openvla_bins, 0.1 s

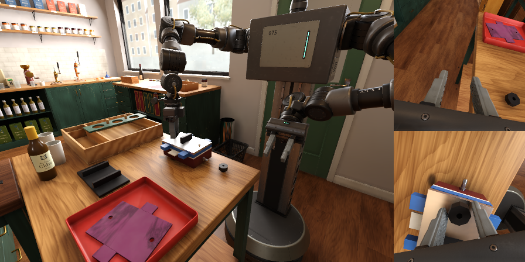R -94 10 753, 2 92 38, 17 -38 91, 40. L 233 71 533, -53 75 -39, -77 -23 60, 38. Camera 382, -2 -92 -38

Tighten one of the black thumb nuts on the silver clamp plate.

128 128 129 128 89 112 94 128 128 128 128 128 128 89
